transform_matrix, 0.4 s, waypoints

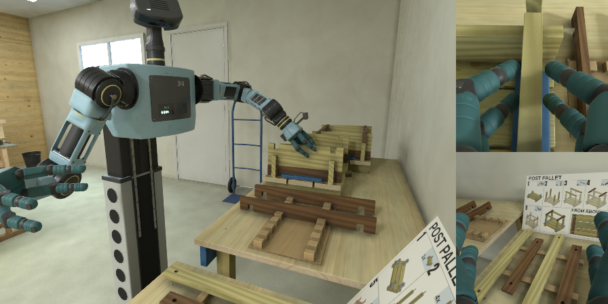R 293 -490 242, 87 49 -7, 48 -87 -12, 112, tips 19 -66 131, 19 66 131, -19 66 131, -19 -66 131. L 499 349 182, 71 8 -70, 9 -100 -2, 22, tips 19 19 130, 19 -19 131, -19 -19 131, -19 19 131. Base. Camera 758 -715 399, -50 84 -20, 86 51 -1
right matrix: 0.119 0.483 0.867 0.293 -0.068 -0.867 0.493 -0.490 0.991 -0.118 -0.071 0.242; gripper: 0.112; thumb: 0.019 -0.066 0.131; index: 0.019 0.066 0.131; middle: -0.019 0.066 0.131; ring: -0.019 -0.066 0.131
left matrix: 0.701 0.088 0.708 0.499 0.048 -0.996 0.076 0.349 0.712 -0.019 -0.702 0.182; gripper: 0.022; thumb: 0.019 0.019 0.130; index: 0.019 -0.019 0.131; middle: -0.019 -0.019 0.131; ring: -0.019 0.019 0.131
base: 0.000 0.000 0.000

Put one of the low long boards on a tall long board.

right matrix: 0.118 0.484 0.867 0.293 -0.068 -0.867 0.493 -0.490 0.991 -0.117 -0.070 0.242
left matrix: 0.701 0.088 0.708 0.499 0.048 -0.996 0.076 0.349 0.712 -0.019 -0.702 0.215; gripper: 0.027; thumb: 0.019 0.021 0.131; index: 0.019 -0.021 0.131; middle: -0.019 -0.022 0.131; ring: -0.019 0.021 0.131
